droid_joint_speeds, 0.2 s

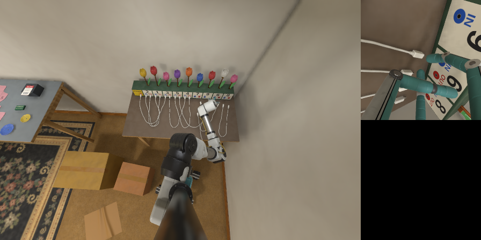R joints -39 6 67 110 9 -68 48, -108 -797 897, -11 -63 -77, -13 -76 64, 46, tips 0 54 154, 15 8 200, -15 8 199. Torso joints 489. Base. Head -72 66. Camera -12 -67 1991, 13 -38 -91, -95 -31 0

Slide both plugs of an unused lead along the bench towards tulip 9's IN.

[0.10, -0.05, -0.07, -0.22, -0.12, 0.22, 0.00, 0.74, 0.000, 0.000, 0.000, 0.000, 0.000, 0.000, 0.000, 0.000, 0.000, 0.000, 0.000, 0.000, 0.00, 0.00, 0.00]
